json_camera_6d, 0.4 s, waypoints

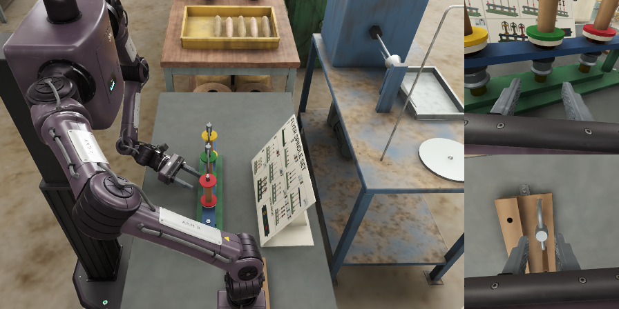R 19 414 948, -2 70 72, -100 -1 -3, 35. L -141 97 1392, 89 46 -8, -39 65 -65, 55. Base. Camera 1124, 2 -70 -72
{"right": {"position": [0.019, 0.414, 0.948], "rotation": [0.016, 0.717, -0.697, -1.000, -0.005, -0.029], "gripper": 0.035}, "left": {"position": [-0.141, 0.097, 1.392], "rotation": [0.244, -0.608, -0.755, -0.395, 0.649, -0.650], "gripper": 0.055}, "base": [0.000, 0.000, 0.000]}

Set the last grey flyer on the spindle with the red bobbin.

{"right": {"position": [0.018, 0.433, 0.966], "rotation": [0.025, 0.719, -0.694, -1.000, 0.006, -0.030], "gripper": 0.035}, "left": {"position": [-0.141, 0.097, 1.392], "rotation": [0.244, -0.609, -0.755, -0.395, 0.649, -0.650], "gripper": 0.055}, "base": [0.000, 0.000, 0.000]}
